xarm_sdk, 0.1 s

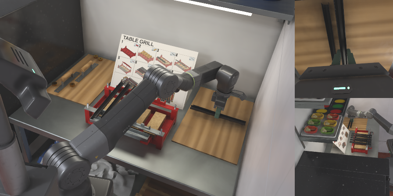R 598 -538 56, 0 0 -100, -97 25 0, 19. Base. Camera -506 -308 982, 78 8 -62, 15 -99 6
arm.set_servo_cartesian([598.3, -538.3, 56.1, -179.7, -0.1, -104.2])
arm.set_gripper_position(148)
base.move(0.0, 0.0, 0.0)

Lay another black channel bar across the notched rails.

arm.set_servo_cartesian([595.4, -530.3, 100.7, -179.5, -0.3, -95.1])
arm.set_gripper_position(1)
base.move(-0.1, -0.2, 0.0)
